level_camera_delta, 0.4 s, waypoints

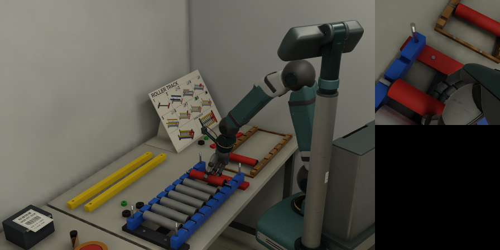R 61 892 1481, -56 77 -31, 46 59 67, 25, tips 15 27 124, 25 67 125, 7 68 125. Base. Camera 955, -1 41 91, 100 2 0

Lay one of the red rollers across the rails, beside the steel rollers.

R499514500500500500485t504529489i497483495m499486494 B500500500
